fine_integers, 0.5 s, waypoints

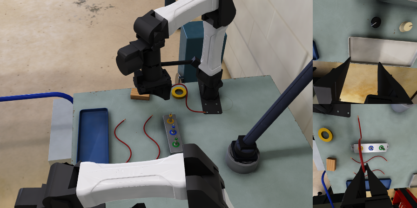R 233 -138 159, -6 7 -100, -30 95 9, 9. L 399 297 127, 0 0 -100, 0 100 0, 75. Camera 292 608 900, -2 -69 -72, -100 3 1
23302,-13792,15894,4810,-30559,-1250,928,39859,29698,12726,6,31401,-70,7500

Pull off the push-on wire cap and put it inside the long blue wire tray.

23309,-13791,15964,4837,-30588,-1263,575,39852,29692,12720,9,31403,-70,7500
